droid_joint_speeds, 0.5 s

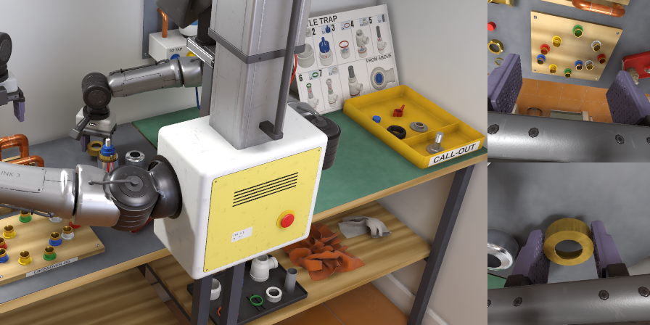R joints 92 3 -104 73 95 -77 -66, 558 61 43, 0 0 -100, 70 71 0, 47. L joints 115 67 -91 112 107 -106 47, 430 359 277, 0 0 -100, 0 -100 0, 94. Torso joints 384. Camera -998 779 1172, 65 -51 -56, -56 -82 11

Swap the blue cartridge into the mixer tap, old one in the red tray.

[0.25, 0.08, 0.22, 0.30, 0.15, -0.26, -0.99, 0.63, 0.01, 0.00, 0.00, 0.00, 0.01, -0.01, 0.00, 0.00, -0.004]
